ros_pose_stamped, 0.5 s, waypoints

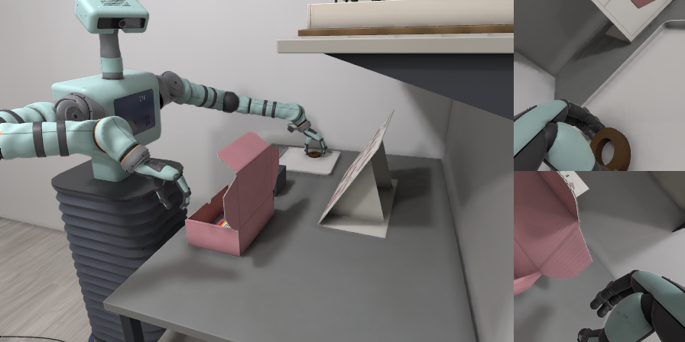R 434 -317 201, 17 3 -98, 98 12 17, 26, tips 13 20 104, 18 59 106, 4 58 106. L 541 582 16, 0 0 -100, -100 -8 0, 50, tips 13 -5 104, 18 -69 106, 3 -67 105. Base. Camera 881 -917 578, -35 85 -39, 93 37 -3
right_pose: {position: {x: 0.4344, y: -0.3169, z: 0.2014}, orientation: {x: 0.659, y: 0.747, z: 0.066, w: 0.056}}
right_gripper: {position: 0.0255}
right_thumb: {thumb_x: 0.0128, thumb_y: 0.0203, thumb_z: 0.1041}
right_index: {index_x: 0.0180, index_y: 0.0586, index_z: 0.1056}
right_middle: {middle_x: 0.0039, middle_y: 0.0582, middle_z: 0.1056}
left_pose: {position: {x: 0.5407, y: 0.5818, z: 0.0163}, orientation: {x: 0.735, y: -0.678, z: 0.001, w: 0.001}}
left_gripper: {position: 0.0505}
left_thumb: {thumb_x: 0.0126, thumb_y: -0.0051, thumb_z: 0.1044}
left_index: {index_x: 0.0179, index_y: -0.0688, index_z: 0.1056}
left_middle: {middle_x: 0.0031, middle_y: -0.0675, middle_z: 0.1053}
base: {forward: 0.0000, left: 0.0000, turn_left: 0.000}

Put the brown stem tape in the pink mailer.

right_pose: {position: {x: 0.4343, y: -0.3168, z: 0.2015}, orientation: {x: 0.659, y: 0.747, z: 0.066, w: 0.055}}
right_gripper: {position: 0.0256}
right_thumb: {thumb_x: 0.0128, thumb_y: 0.0193, thumb_z: 0.1046}
left_pose: {position: {x: 0.5400, y: 0.5799, z: 0.0352}, orientation: {x: 0.734, y: -0.679, z: 0.001, w: 0.002}}
left_gripper: {position: 0.0321}
left_thumb: {thumb_x: 0.0137, thumb_y: -0.0254, thumb_z: 0.1024}
left_index: {index_x: 0.0172, index_y: -0.0558, index_z: 0.1041}
left_middle: {middle_x: 0.0034, middle_y: -0.0630, middle_z: 0.1042}
base: {forward: -0.0001, left: -0.0001, turn_left: 0.000}
